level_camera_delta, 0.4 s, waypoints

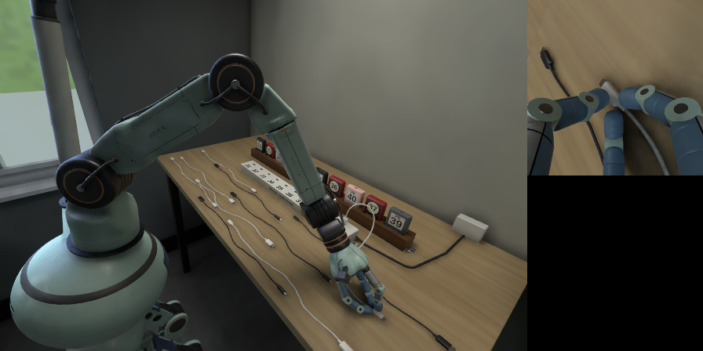R 270 540 375, 49 70 -51, -48 71 51, 12, tips 0 -15 147, 13 5 146, -12 5 146. Base. Camera 556, 2 48 88, 100 -3 0

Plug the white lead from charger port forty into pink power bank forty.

R500504500500500500492t500505500i495499501m504500501 B499500500
